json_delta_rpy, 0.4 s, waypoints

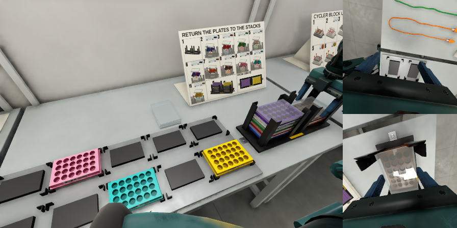R 373 -639 76, 0 0 -100, -100 -5 0, 85. L 290 436 164, -2 1 -100, 100 0 -2, 104. Base. Head -18 43. Camera 108 -26 443, 70 -23 -68, -31 -95 0

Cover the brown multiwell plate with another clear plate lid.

{"right": {"position": {"x": 0.0, "y": -0.1, "z": -15.3}, "rotation": {"roll": 0.0, "pitch": -0.1, "yaw": 0.0}, "grip": 0.69}, "left": {"position": {"x": -0.1, "y": 0.1, "z": 0.0}}}
